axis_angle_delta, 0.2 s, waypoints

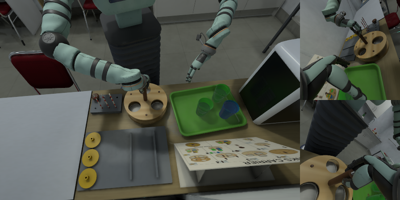R 406 -55 174, 0 -1 -100, -68 73 -1, 15, tips 13 25 104, 20 53 105, 5 53 105. L 433 197 203, 0 0 -100, -49 87 0, 81, tips 13 10 103, 18 -89 104, 3 -89 105. Base. Camera 829 -149 756, -51 14 -85, 34 94 -4

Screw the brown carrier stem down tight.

right position: 0.0 0.0 0.1; rotation: 0.02 0.00 -1.00 27.5; gripper: 0.1; thumb: 0.1 0.6 -0.1; index: -0.1 -0.2 -0.1; middle: 0.0 -0.2 -0.1
left position: 0.0 0.0 0.0; rotation: 1.00 -0.03 0.01 0.1; thumb: 0.0 0.0 0.0; index: 0.0 0.0 0.0
base: 0.0 0.0 0.0
